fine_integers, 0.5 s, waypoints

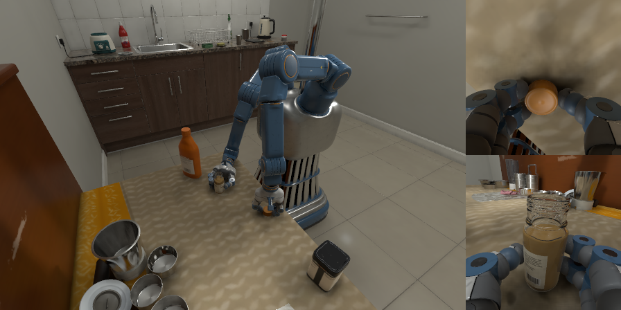R 535 142 38, 65 75 -10, 76 -65 0, 36, tips 0 -30 115, 15 29 117, -16 29 117. L 423 348 23, 0 0 -100, 87 -50 0, 30, tips 0 27 115, 15 -26 117, -15 -25 117. Camera 802 794 681, -37 -73 -57, -89 46 -1
53462,14201,3790,-18115,-8314,-16327,3639,0,-2993,11507,1475,2893,11688,-1563,2920,11693,42286,34823,2307,-27181,-15738,-76,2969,0,2686,11510,1537,-2573,11695,-1549,-2512,11696

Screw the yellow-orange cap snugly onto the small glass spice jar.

53463,14203,3816,-18111,-8312,-16329,2183,0,-1462,10858,1527,1774,11270,-1547,1711,11240,42978,33141,6779,-27256,-15609,-76,1409,0,1888,11219,1436,-1895,11423,-1442,-1933,11426
